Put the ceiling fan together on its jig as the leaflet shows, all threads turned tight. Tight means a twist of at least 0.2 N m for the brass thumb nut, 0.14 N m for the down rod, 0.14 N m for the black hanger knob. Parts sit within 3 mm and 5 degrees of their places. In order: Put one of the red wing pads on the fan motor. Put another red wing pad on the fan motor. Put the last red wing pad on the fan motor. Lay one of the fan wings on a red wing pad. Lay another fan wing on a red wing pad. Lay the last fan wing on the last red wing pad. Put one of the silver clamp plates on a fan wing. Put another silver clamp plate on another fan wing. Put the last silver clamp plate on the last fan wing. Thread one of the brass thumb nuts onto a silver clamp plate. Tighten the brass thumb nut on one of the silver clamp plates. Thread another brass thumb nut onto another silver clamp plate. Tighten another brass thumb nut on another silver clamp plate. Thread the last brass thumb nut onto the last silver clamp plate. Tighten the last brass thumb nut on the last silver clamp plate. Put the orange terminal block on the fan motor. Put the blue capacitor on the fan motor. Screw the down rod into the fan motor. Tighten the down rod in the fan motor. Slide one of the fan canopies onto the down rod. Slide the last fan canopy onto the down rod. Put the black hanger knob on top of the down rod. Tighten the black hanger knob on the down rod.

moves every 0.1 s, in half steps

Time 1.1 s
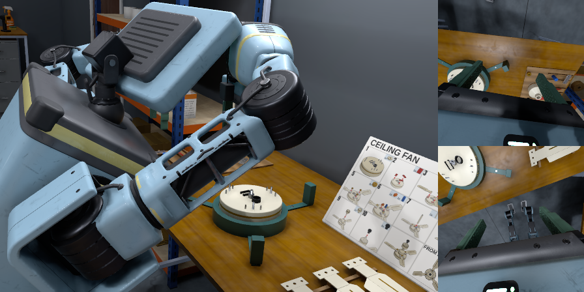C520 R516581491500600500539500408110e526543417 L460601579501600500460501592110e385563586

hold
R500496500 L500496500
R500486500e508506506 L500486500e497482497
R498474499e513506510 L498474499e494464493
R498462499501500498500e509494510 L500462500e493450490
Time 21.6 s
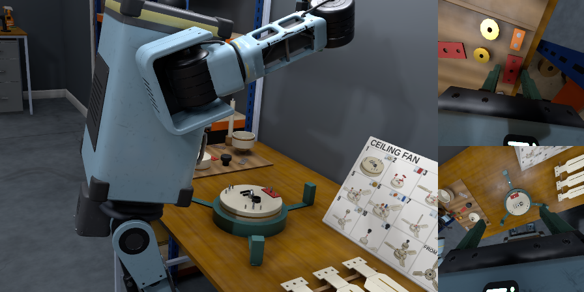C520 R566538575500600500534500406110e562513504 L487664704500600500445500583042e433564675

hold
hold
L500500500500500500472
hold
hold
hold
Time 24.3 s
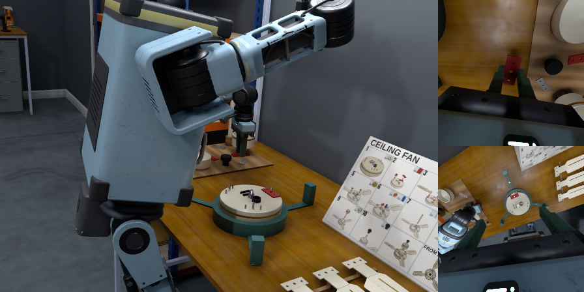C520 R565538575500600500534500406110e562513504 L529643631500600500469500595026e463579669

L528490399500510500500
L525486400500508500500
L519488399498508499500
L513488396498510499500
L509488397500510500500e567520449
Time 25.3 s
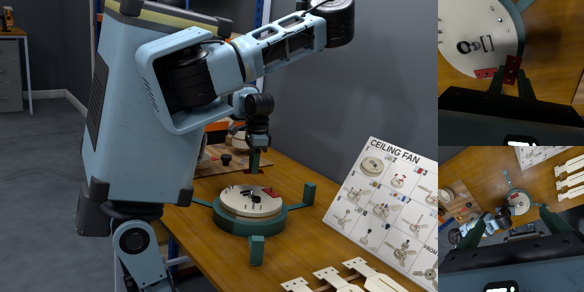C520 R565538575500600500534500406110e562513504 L536637578500600500486500599026e495593642

L496492406500510500500e556498438
L496494397500510500500e562486434
L495496395499510502500e554494423
L495502395497510501500
L494510401498510499500
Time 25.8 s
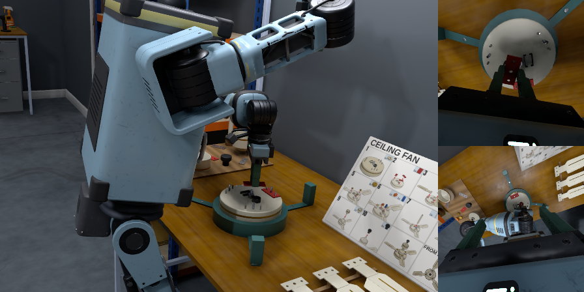C520 R566538575500600500534500406110e562513504 L535636550500600500495500600026e509593622

L495522428498510499500
L498530455500508500500
L500524480
hold
hold
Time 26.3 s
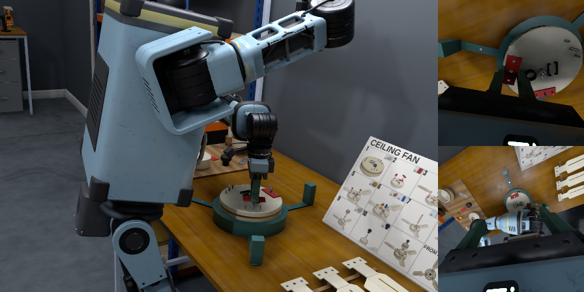C520 R566538575500600500534500406110e562513504 L535642539500600500501500600026e511595612

hold
L499504502501498498500
L499510502
L500512500
L502512501
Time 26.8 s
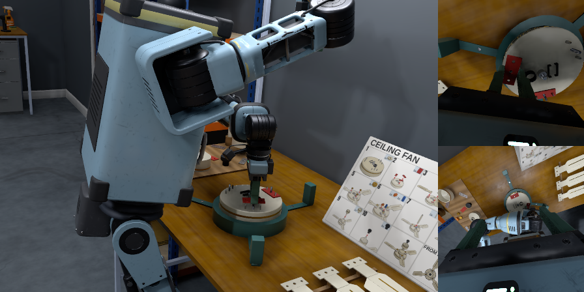C520 R565538575500600500534500406110e562513504 L535643540501600501500499600026e510596612

L500516500
L500522500
L500524500
L500522500
L500514500
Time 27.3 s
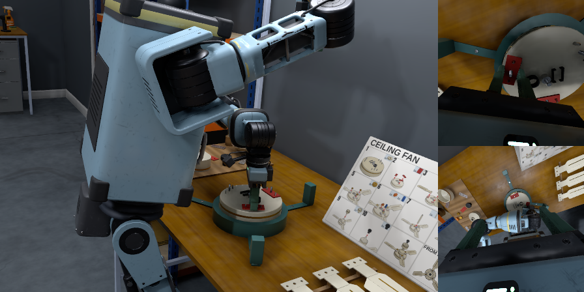C520 R566538575500600500534500406110e562513504 L535649540501600501500499600026e509598612

hold
L500502500
hold
L500502500500500500510
hold
hold
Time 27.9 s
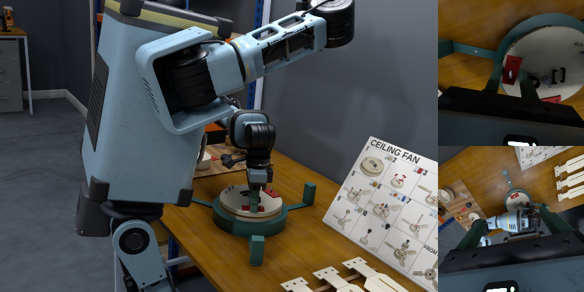C520 R566538575500600500534500406110e562513504 L535649540500600501500499600036e509598612

hold
L500494500
L499470502500502500500
L499448513500504500500
L491448544501510498500e506474546
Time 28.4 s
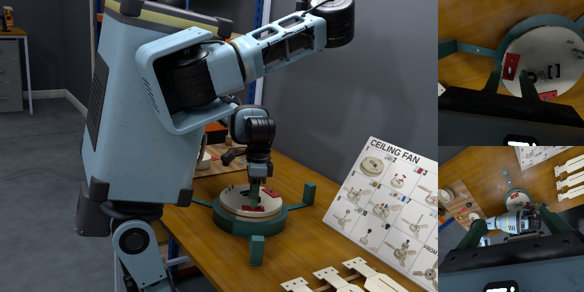C520 R565538574500600500534500406110e562513504 L534643541501600501501499600036e510596613

L480464579500516500500e491474579
L476484599500518500500
L475500605500516500500
L476508603502516501500
L476510603502516501500
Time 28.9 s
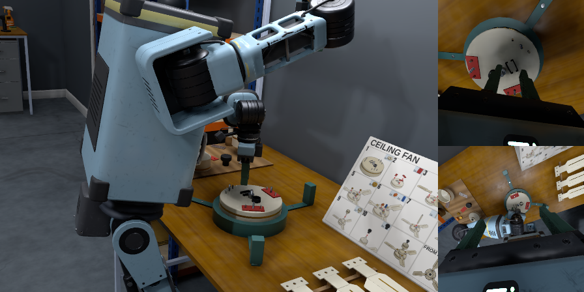C520 R565538575500600500534500406110e562513504 L528639566501600501516499599036e501591637

L475510605500518500500
L475510605500518500503
L476510603502516501500
L476510603502516501500e425458574
L474508602500516500500e421454568
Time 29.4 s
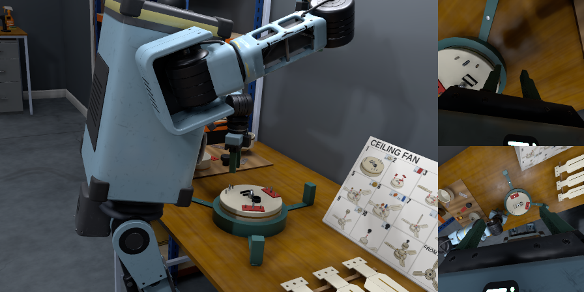C520 R565538575500600500534500406110e562513504 L521642594501600501532499595039e482582660

L476508603500516500500e417454559
L475510605500516500500
L476510603500516500500
L476510603502516501500
L476508603502516501500
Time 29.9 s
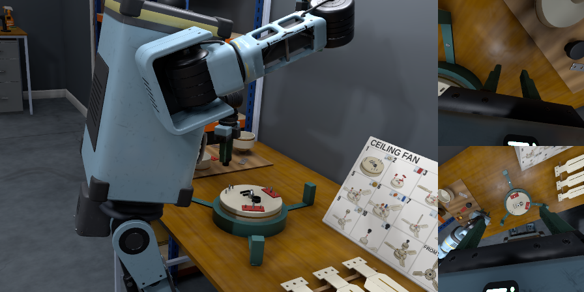C520 R565538575500600500534500406110e562513504 L514644623501600500546499589039e459570673

L476510603500516500500
L475510605500518500500
L478510604502518501500
L478510604502516501500
L476510603500516500500
